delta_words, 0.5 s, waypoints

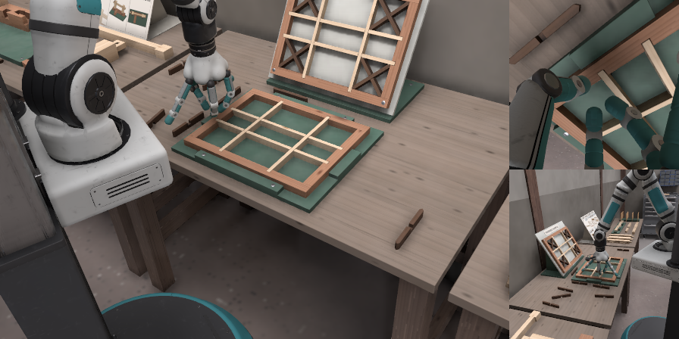R -162 695 1099, 0 100 0, 77 0 -63, 23, tips 0 -19 147, 113 -36 130, 12 16 146, -11 16 147, -109 -35 133. Base. Camera 769, -5 63 77, 100 8 0

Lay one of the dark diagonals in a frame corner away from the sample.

R left 83 down 18 away 17 cw 1 close 1i500500499m500500500r500500500l497499497 B500500500
